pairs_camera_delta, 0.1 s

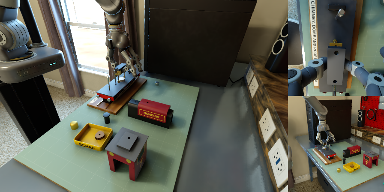R -118 -141 765, 3 83 55, 91 20 -35, 19, tips 0 -24 175, 30 95 176, 0 18 176, -30 94 176. Base. Camera 456, 2 -83 -55

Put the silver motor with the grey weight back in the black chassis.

position x=+0 y=+11 z=+7 grip=-15 thumb thumb_x=+0 thumb_y=+23 thumb_z=-10 middle middle_x=+0 middle_y=-33 middle_z=-17 ring ring_x=+0 ring_y=+0 ring_z=+0 | base forward=+0 left=+0 turn_left=+0.0
